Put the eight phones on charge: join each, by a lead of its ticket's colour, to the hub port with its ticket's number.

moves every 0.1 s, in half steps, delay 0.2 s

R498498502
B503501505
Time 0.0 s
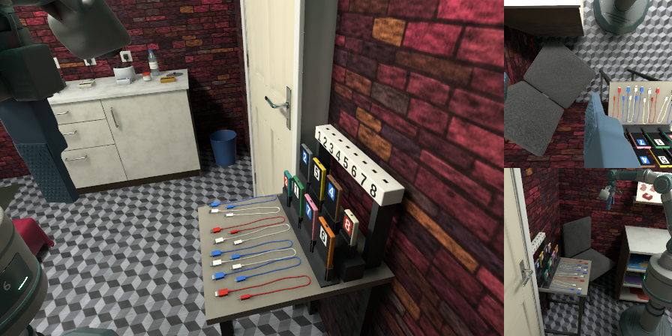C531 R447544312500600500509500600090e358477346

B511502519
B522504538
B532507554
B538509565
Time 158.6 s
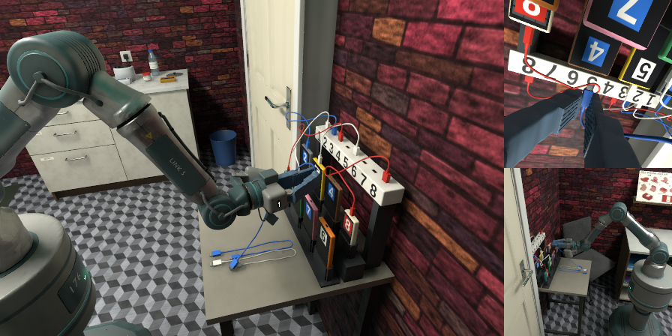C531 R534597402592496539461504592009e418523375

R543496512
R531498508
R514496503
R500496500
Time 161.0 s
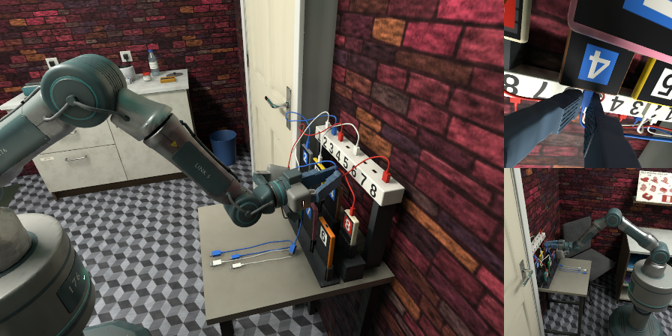C531 R547600406592494538462500593009e425533378

R496504501
hold
hold
hold
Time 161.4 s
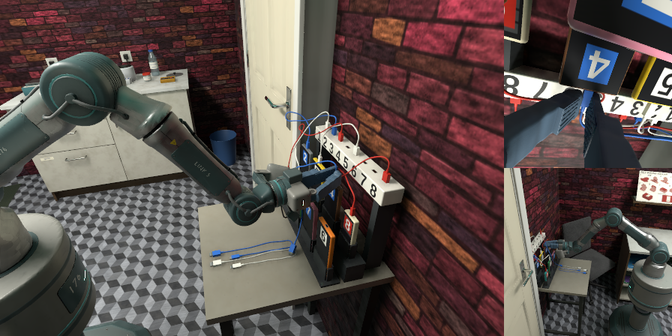C531 R547600406593495537463499593009e424532378

R497500501
R497498501500500500510
hold
hold
R496494499
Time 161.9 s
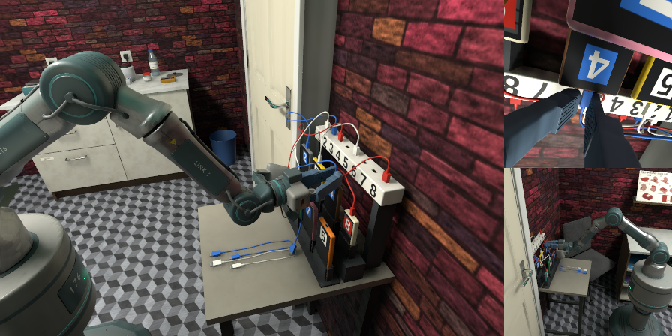C531 R547600406593495537463499593019e424532378

R492494497
R468496489
R438496478
R402494464
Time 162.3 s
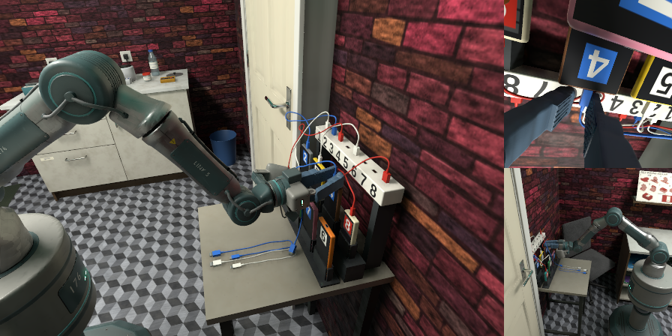C531 R546600406593495537463499593019e424531378

R380496454499502502504
R371522457495504513500
R374554472491508527500
R395590493486516544500
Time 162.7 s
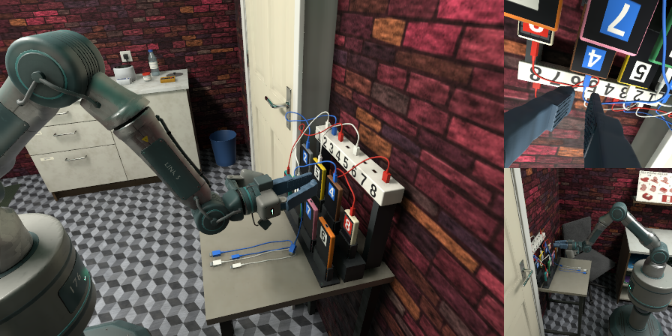C531 R527600398593497536464499593020e418522374

R415608509483520555500
R437598516483518553500
R454572511486514540500
R474538504493508523500
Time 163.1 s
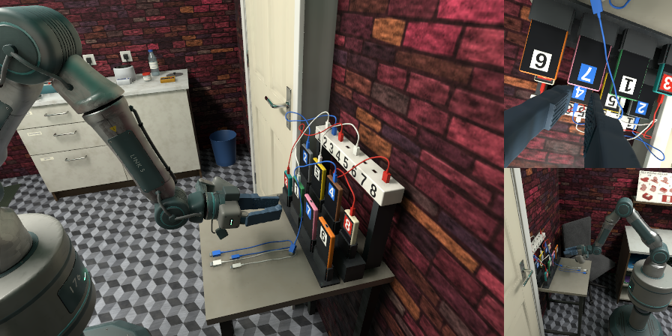C531 R507618397593528525474499597023e410513377

R489514502
R496500499
hold
hold
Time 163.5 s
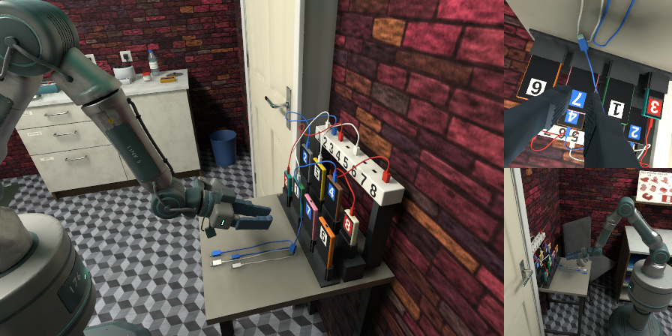C531 R503625398589542519479500598023e407511381

R507514504499486514500
R518532504496472530500
R524540495484466533500
R521542493475466530500
R518540496471468528500
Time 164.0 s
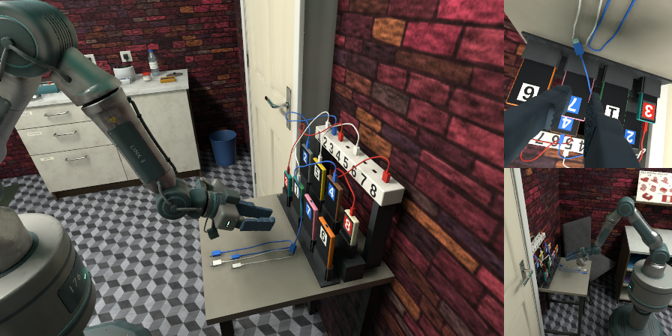C531 R504629399583550526470498596023e408512378

R520540494464472526500
R524544493456478519500
R526546493448484515500
R530548496459490510500
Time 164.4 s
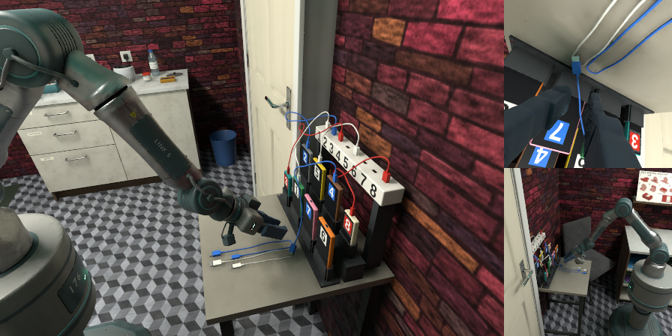C531 R509637397564570531450508586023e411515375

R533544503
R525536505494498501500
R510518503
hold
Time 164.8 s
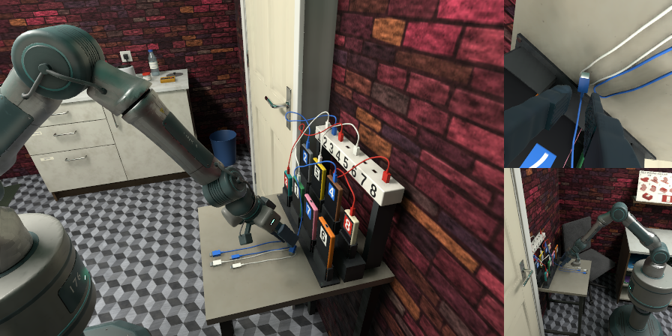C531 R516647396557581515442526577023e417522380

hold
hold
hold
hold
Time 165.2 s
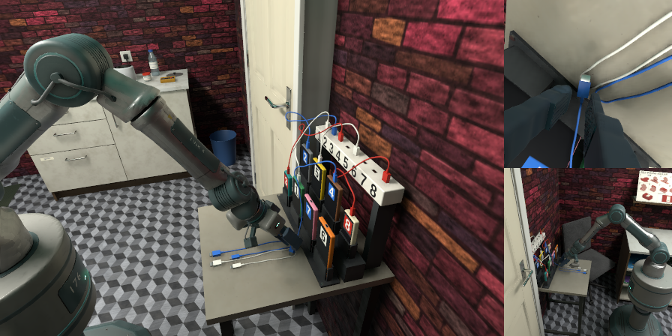C531 R517649397557581515442526577023e419524381

hold
R494500500
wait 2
R497500500498498499500
R499506502495488496500
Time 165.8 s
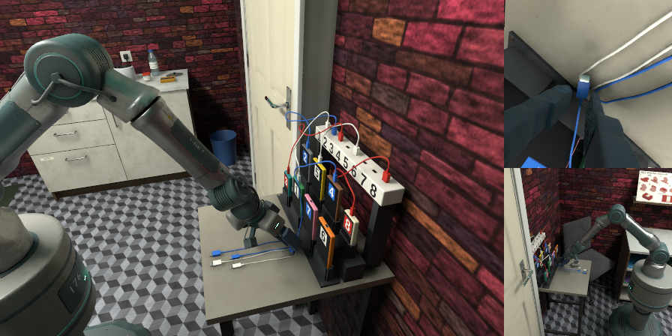C531 R517650397557581516442526577023e419525381

R502514504495478493500
R504518504495482493500
R507516504
R506508503
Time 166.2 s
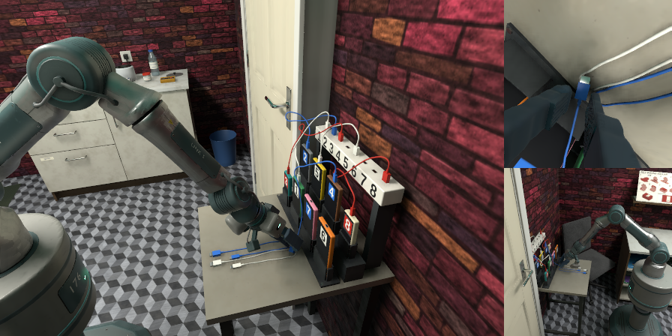C531 R518652397558580519435530570023e421527380

R503504503
R504504499
R506504497
R506506497
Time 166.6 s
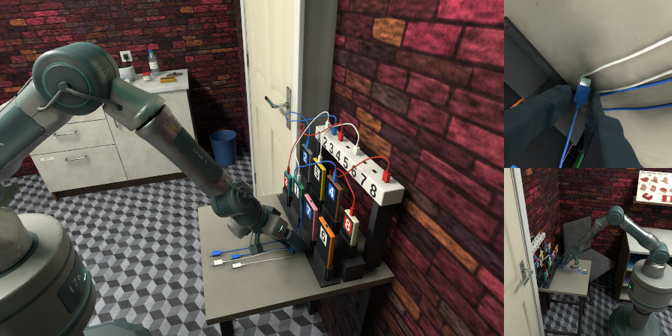C531 R519653397558579519435531569023e421528380

R501508499
hold
R499510499500500500477
hold
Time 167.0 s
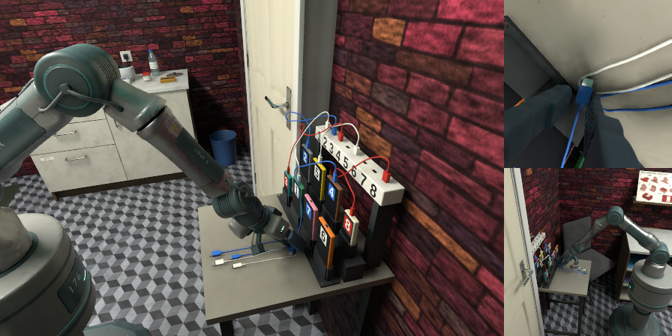C531 R520653397558579519435531569023e422529380

hold
hold
hold
hold
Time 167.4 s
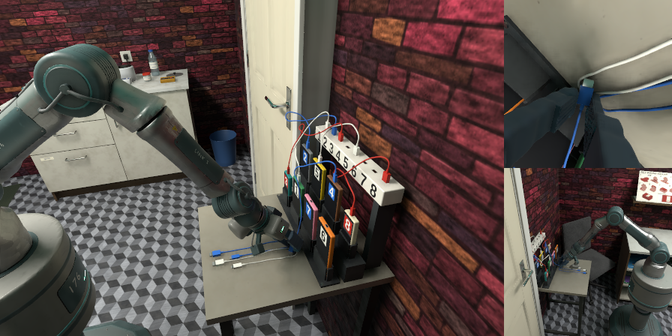C531 R520653397558579519435531569014e422529380

R486486497497502503500
R472468493488506505500
R465466492459516508500
R466472488428524511500
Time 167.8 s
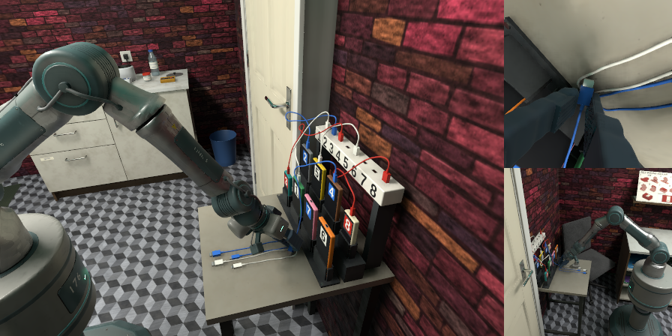C531 R518651396557580516435532569014e420526380

R470482490405526512500
R473480488400524513500
R474478491413514518500
R471476495435504526500
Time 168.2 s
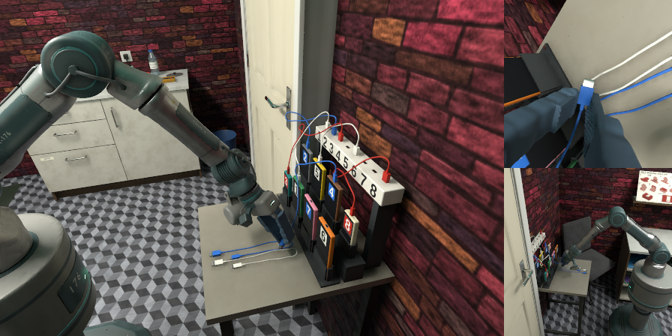C531 R513647394551581471441558556014e417524393

R470480501479486537500
R470486509521470548500
R471482509546466553500
R472478513552468553500
